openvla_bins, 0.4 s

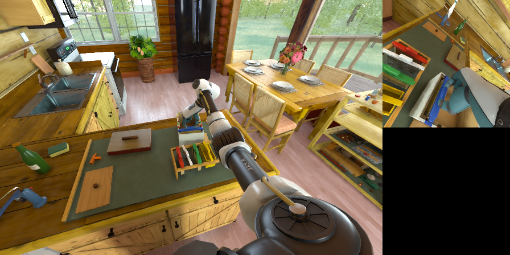R -5 -5 816, 3 74 67, -99 12 -10, 20, tips 15 23 124, 14 69 125, 6 45 63, -10 43 56, -22 42 51. Base. Head -36 40. Camera 1518, 0 -76 -65

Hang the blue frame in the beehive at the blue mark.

129 133 132 127 125 132 11 128 128 128 128 128 128 128 128 128 128 128 128 128 128 128 128 128 128 128 128
